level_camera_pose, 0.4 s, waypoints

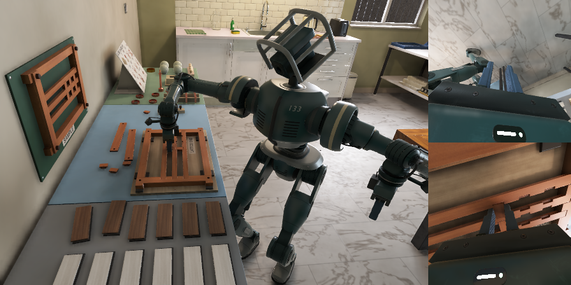R -172 671 1091, -2 98 19, -11 -19 97, 21. L 510 581 620, 0 100 0, -66 0 -75, 28. Base. Camera 712, 2 50 86, 100 -5 0
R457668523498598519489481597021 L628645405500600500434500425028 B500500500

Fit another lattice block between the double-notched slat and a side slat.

R456670523498600506488494599012 L627645405500600500434500425028
